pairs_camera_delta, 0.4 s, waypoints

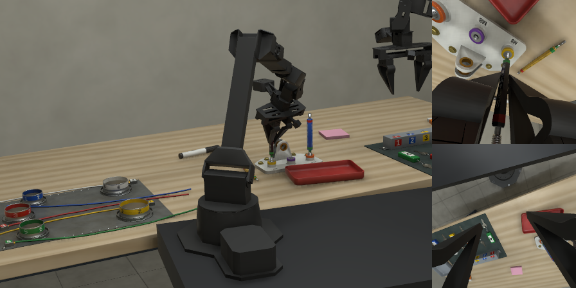R 457 -136 1745, 6 96 26, -96 13 -25, 66. L 151 -13 1960, -24 78 58, -78 21 -60, 11. Camera 638, -4 -96 -28

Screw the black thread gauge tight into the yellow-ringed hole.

R: position x=+0 y=+0 z=+0 rotation rx=+0.0 ry=+0.0 rz=-0.1 | L: position x=+0 y=+0 z=+0 rotation rx=+1.3 ry=+36.7 rz=+10.9 grip=-4
